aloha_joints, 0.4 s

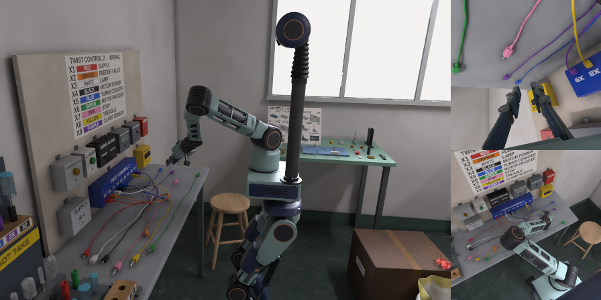R joints -39 58 -61 132 -21 -30 76, 527 -228 127, 57 -51 -64, 67 74 1, 27. Torso joints 382. Base. Camera 44 1430 744, 11 -95 -30, -99 -12 2
[-0.679, 1.014, -1.071, 2.306, -0.359, -0.525, 1.320, 0.19, 0.382, 0.000, 0.000, 0.000]

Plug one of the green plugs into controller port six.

[-0.648, 1.047, -1.055, 2.301, -0.227, -0.334, 1.401, 0.19, 0.382, 0.000, 0.000, 0.000]
